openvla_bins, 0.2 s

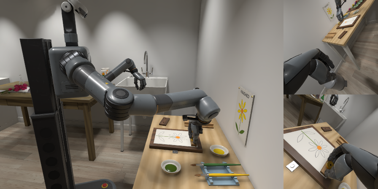R 253 213 829, 1 96 28, 5 -28 96, 28, tips 17 25 124, 26 70 124, 6 69 125, -13 40 67. L -21 -52 1429, 2 96 27, -81 -14 57, 14, tips 16 -31 124, 25 -62 125, 6 -62 125, -14 -62 121. Base. Camera 487, -2 -96 -28

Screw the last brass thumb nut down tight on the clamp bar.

128 127 129 127 61 108 53 128 130 127 128 126 128 128 124 127 128 128 128 128 128 128 128 128 128 37 128 128 128 128 128 128 128 128 128 128 128 128 128 128 128
